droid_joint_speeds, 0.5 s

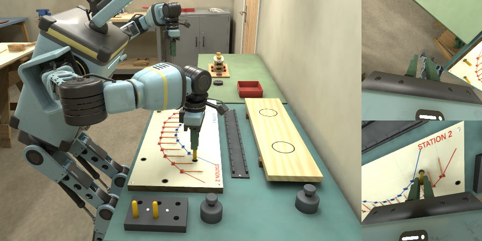R joints 136 60 -106 105 -82 87 -130, 499 -335 922, -1 0 -100, -12 -99 0, 10. L joints 139 81 -84 126 108 -108 68, 362 379 1023, -1 0 -100, 34 -94 0, 21. Torso joints 366. Base. Camera 531 -1129 1406, -8 89 -45, 100 8 -2

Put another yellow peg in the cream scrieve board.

[-0.07, 0.00, -0.02, 0.02, -0.06, -0.07, 0.02, 1.00, 0.00, 0.00, 0.00, 0.00, 0.00, 0.00, 0.00, 0.81, 0.000, 0.000, 0.000, 0.000]
